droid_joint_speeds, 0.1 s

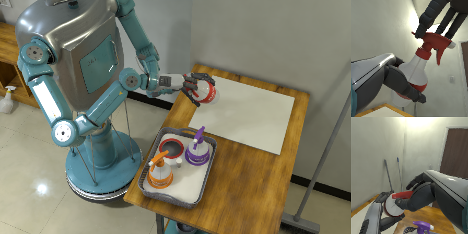R joints 65 29 -49 113 38 -57 71, 547 6 1177, 22 70 -68, 92 8 38, 39, tips 30 21 123, 22 76 126, 1 73 125. L joints 31 4 -49 95 -77 -70 121, 588 73 1094, 98 -8 -20, -20 -68 -70, 85, tips 18 6 125, 19 -99 126, 4 -89 127. Torso joints 351. Base. Camera 1012 -842 2151, -33 55 -77, 85 52 0

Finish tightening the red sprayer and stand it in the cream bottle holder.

[0.10, 0.30, -0.26, -0.54, 1.81, 1.27, -1.72, 0.62, -0.071, -0.033, 0.006, 0.000, -0.020, 0.000, 0.013, 0.036, 0.010, -0.01, 0.01, 0.00, 0.01, 0.00, 0.00, 0.00, 0.29, -0.009, 0.007, 0.003, 0.000, -0.012, -0.002, 0.000, 0.000, 0.000, 0.001, 0.000, 0.000, 0.00]
